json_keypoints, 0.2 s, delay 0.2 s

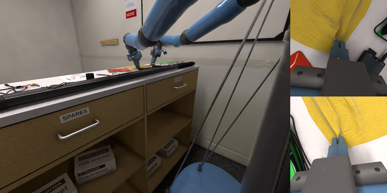R 718 -359 918, 12 35 -93, 95 -30 1, 3. L 707 -168 919, 19 -51 -84, -94 -35 0, 2. Camera -40 567 1041, 64 -69 -34, -74 -67 -2
{"right": {"points": [703.0, -400.8, 1029.1, 706.7, -355.1, 917.6, 728.8, -362.0, 917.9]}, "left": {"points": [684.5, -106.9, 1020.0, 697.0, -171.5, 919.0, 717.9, -163.6, 919.0]}}

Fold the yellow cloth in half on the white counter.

{"right": {"points": [699.0, -398.0, 1028.9, 702.3, -354.3, 916.5, 726.2, -361.7, 917.1]}, "left": {"points": [683.0, -110.5, 1020.9, 695.5, -172.0, 918.1, 714.7, -165.1, 918.3]}}
